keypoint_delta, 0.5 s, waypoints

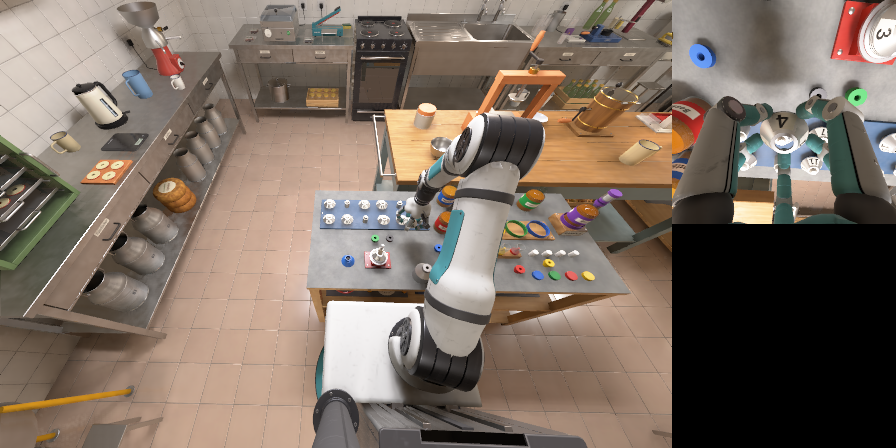R 327 809 549, 0 100 1, -64 0 76, 56, tips 0 -35 147, 35 -11 146, 21 30 146, -21 29 147, -34 -11 147. Base. Camera 929, 0 83 55, 100 0 0

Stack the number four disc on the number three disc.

R360457377502500521497501473t500504499i497502499m498495498r504495499l504501499 B500500500
